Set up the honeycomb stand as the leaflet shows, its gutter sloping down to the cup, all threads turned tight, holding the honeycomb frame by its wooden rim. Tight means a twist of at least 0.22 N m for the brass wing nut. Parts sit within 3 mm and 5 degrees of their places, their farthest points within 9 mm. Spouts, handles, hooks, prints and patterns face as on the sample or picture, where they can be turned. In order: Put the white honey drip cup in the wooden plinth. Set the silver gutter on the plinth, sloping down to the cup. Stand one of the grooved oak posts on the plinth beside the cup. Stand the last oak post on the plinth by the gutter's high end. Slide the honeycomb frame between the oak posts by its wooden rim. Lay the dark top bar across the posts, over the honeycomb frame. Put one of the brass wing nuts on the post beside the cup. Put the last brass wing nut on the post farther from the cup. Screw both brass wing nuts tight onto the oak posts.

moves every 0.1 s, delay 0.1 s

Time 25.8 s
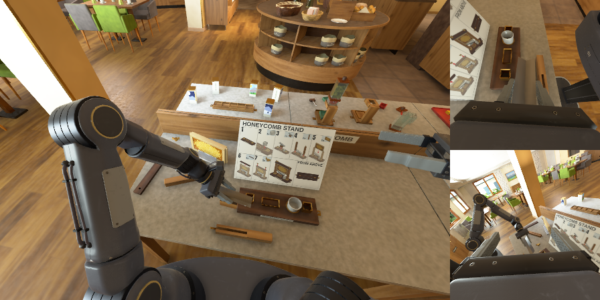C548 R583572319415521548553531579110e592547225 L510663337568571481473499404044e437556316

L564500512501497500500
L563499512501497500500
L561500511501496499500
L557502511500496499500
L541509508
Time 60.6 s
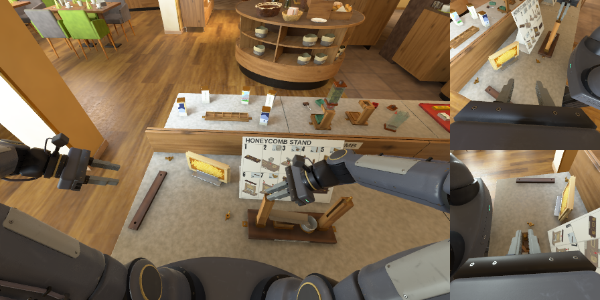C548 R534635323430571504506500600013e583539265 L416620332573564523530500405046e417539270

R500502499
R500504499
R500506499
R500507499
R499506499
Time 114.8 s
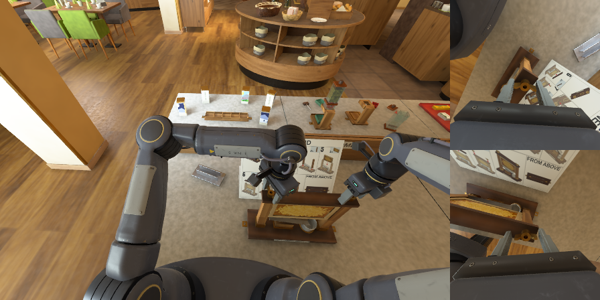C548 R597634319499600501594500533057e580537253 L535634323500600500453500588053e458582334

R499499499500453500500 L499499499500454500500
R499499499500449500500 L499499499500450500500
R499499499500449500500 L499499499500448500500
R499499499501449500500 L499499499500449500500
R499499499501448500500 L499499499500449500500
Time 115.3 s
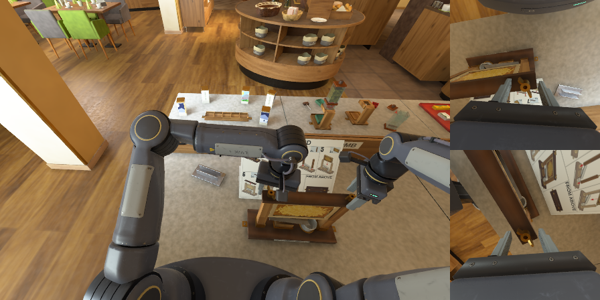C548 R597634319499600500534500594057e580537253 L535634323500600500402500520057e458576331

R499499499501448499500 L499499499500448499500e499489493
R499499499501448499500 L499499499501448499500
R499499499500449500500 L498499499500449500500
R499499499500448500500 L499499499500448500500
R499499499501448500500 L499499500500448500500
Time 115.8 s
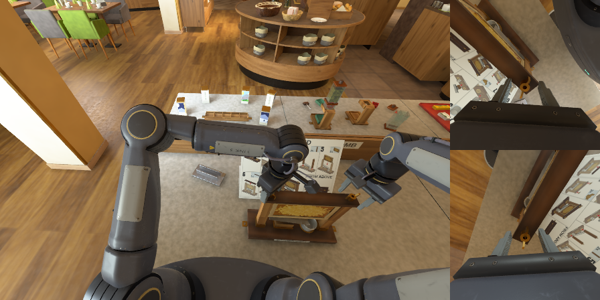C548 R597634319499600500441499581057e580537253 L535634323500600500428500430057e457568327

R499499499501448499500 L499499499500449500500
R499499499500448499500 L499499499501449499500
R499499499500448499500 L499499499501448500500
R499499499501448500500 L499500499500448500500
R499499499501447500500 L499499499500448499500
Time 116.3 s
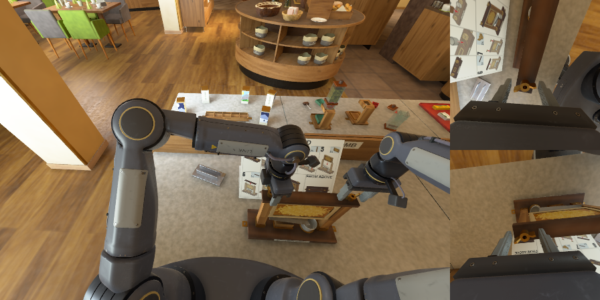C548 R597634319499600500400499496057e580537253 L535634323499600500518501402057e458561321

R499499499500449500500 L498499499500450499500
R498499499500450499500 L498499499500450500500
R499499499501450499500 L499499499500450500500
R499499499501449500500 L499499499500449500500
R499499499500447500500 L499499499500448500500
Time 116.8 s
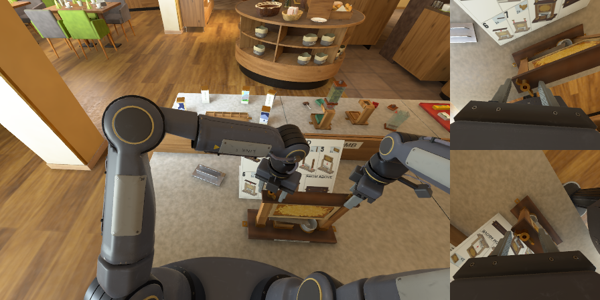C548 R597634319499600501447500415057e580537252 L535634323500600500591500459057e460554314

R499499499500449500500 L499500499500449500500
R499499499501449500500 L499500499501449500500
R499499499501451500460 L499499499501451500460
R499499499501460499460 L499499499500461500460
R499499499501471499460 L499499499500472500460
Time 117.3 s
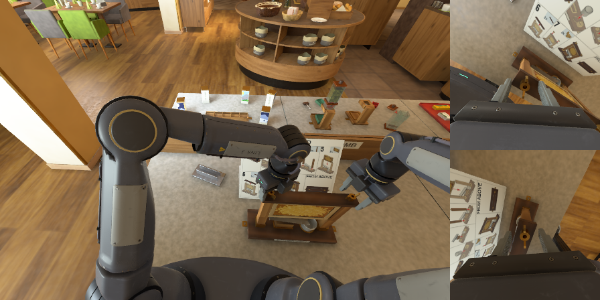C548 R597634319499600500537501407057e581537253 L535634323500600501587500549057e463548307

hold
R499499499500501500500 L499499499500501500460
R498499499500513500460 L499500499500513500463
R498499499500524500469 L499500499500523500500
R499499499500537500500 L498500499500537500500
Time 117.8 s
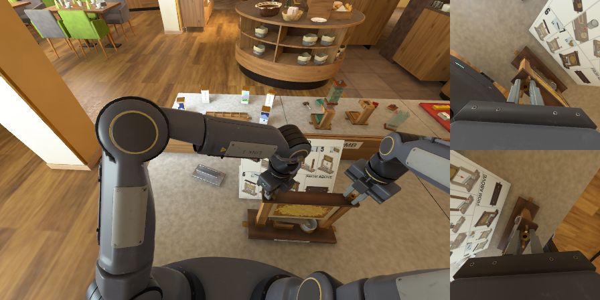C548 R597634319499600501541501409019e580537252 L535634323500600500585500553018e464548305

R499499499499546501500 L498500499500546500500
R499500499499551501500 L499500499500551500500
R499500499499552500500 L499500499500552500500
R499500499499552500500 L499500499500552500500
R499500499499553500500 L499500499500552500500
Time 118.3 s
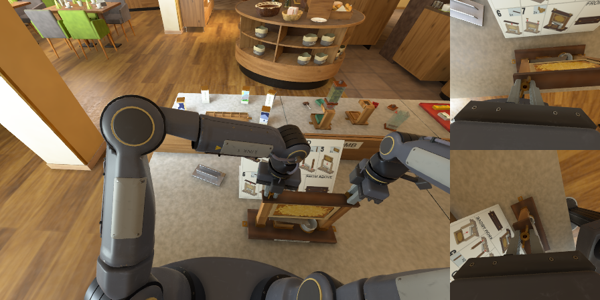C548 R597634319499600500456500410018e580537253 L535634323500600501595500468018e461552312

R499500498500553500500 L499500499500552500500
R499500498500552500500 L499500499500552500500
R499500499499551501500 L499500499500552500500
R498500499499552501500 L499500499500552500500
R498500499500551500500 L499500499500550500500
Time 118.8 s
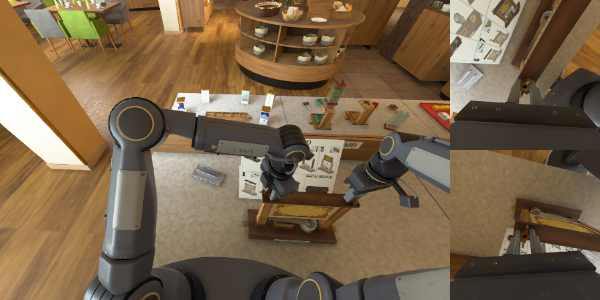C548 R597634319499600500401499487018e580537253 L535634323500600500526500403018e459559319

R498500499500552501500 L499500499500551500500
R498500499500551501500 L499500499500551500500
R498500499500551501500 L499500499500551500500
R498500499500552501500 L499500499500551500500
R498500499500552501500 L499500499500551500500e500517512
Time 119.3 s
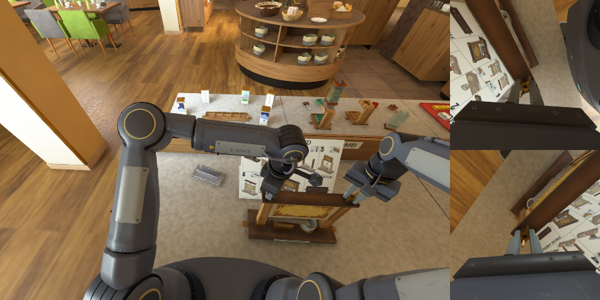C548 R597634319499600501434499575018e580537253 L535634323500600500435500424018e457566325

R499500499499553501500 L499500499500553500500
R499500499499551501500 L499500499500552500500
R499499499500552500500 L499500499500552500500
R498499498500552500500 L499500499500551500500
R498500499499551500500 L499500499500551500500
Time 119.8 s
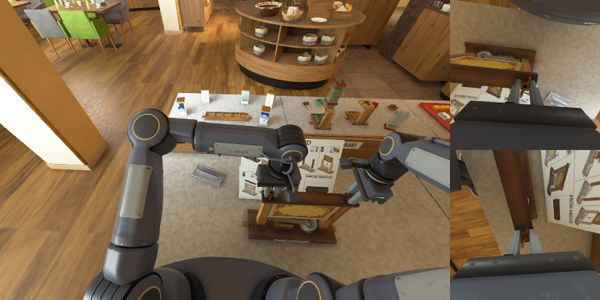C548 R597634319499600501526499597018e580537253 L535634323500600500401500512018e457574330

R499500499499552500500 L499500499500552500500
R499500499499551501500 L499500499500551500500e502516508
R499500498500551501500 L499500499500550500500
R498499499499542501500 L498500499500541500500
R498499499499529501500 L498500499500529500500
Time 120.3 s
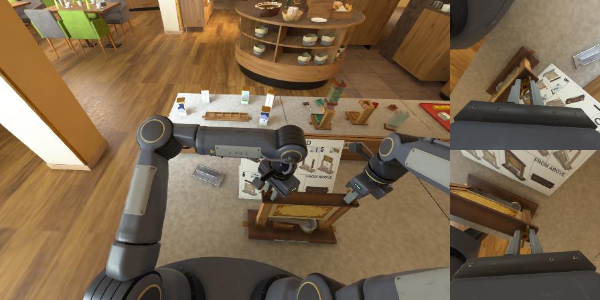C548 R597635319499600501594500535018e580537253 L535635323500600500451500587018e458582334

R498499499500516500500 L498500499500516500500
hold
hold
hold
R499499499500498501539 L499500499500498500539
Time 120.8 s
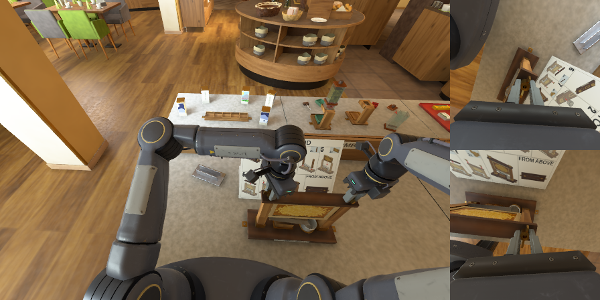C548 R597635319500600501599500515018e580537253 L535635323500600500470500595018e458584335

R499499499500497501500 L499500499500497500500
R499499499500496500500 L499500499500496500500
R498499499500494500500 L499500499501494500500
R498499499500487500500 L499499498501487500500
R499499499500478500500 L499499498500477500500
